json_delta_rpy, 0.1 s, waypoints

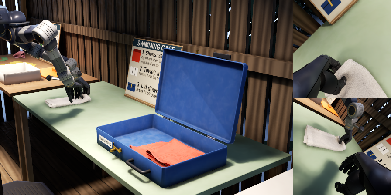R 342 -261 98, 12 13 -98, 66 73 18, 32, tips 14 24 124, 21 70 125, 4 71 125, -13 71 122, -28 72 109. L 519 -24 20, -22 2 -98, -97 6 22, 2, tips 17 -45 120, 21 -63 125, 4 -62 124, -13 -59 122, -28 -61 109. Base. Camera -515 -2232 716, 55 79 -28, 82 -58 -1

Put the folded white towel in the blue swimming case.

{"right": {"position": {"x": -0.4, "y": -0.2, "z": -0.3}, "rotation": {"roll": 0.3, "pitch": 0.2, "yaw": 0.3}, "thumb": {"thumb_x": 0.0, "thumb_y": 1.5, "thumb_z": 0.0}, "index": {"index_x": 0.0, "index_y": 0.3, "index_z": -0.1}, "middle": {"middle_x": 0.0, "middle_y": 0.1, "middle_z": 0.0}, "ring": {"ring_x": 0.0, "ring_y": 0.1, "ring_z": 0.0}, "little": {"little_x": 0.1, "little_y": 0.2, "little_z": 0.0}}, "left": {"position": {"x": -3.4, "y": 0.6, "z": -2.1}, "rotation": {"roll": 0.1, "pitch": 1.7, "yaw": -0.3}, "grip": 0.00, "thumb": {"thumb_x": 2.0, "thumb_y": -17.0, "thumb_z": -8.0}, "index": {"index_x": -1.0, "index_y": 16.2, "index_z": -5.1}, "middle": {"middle_x": 0.0, "middle_y": 8.0, "middle_z": -3.0}, "ring": {"ring_x": 0.0, "ring_y": 2.0, "ring_z": -1.0}, "little": {"little_x": 0.0, "little_y": 2.0, "little_z": 0.0}}, "base": {"forward": -0.8, "left": -0.6, "turn_left": 0.0}}
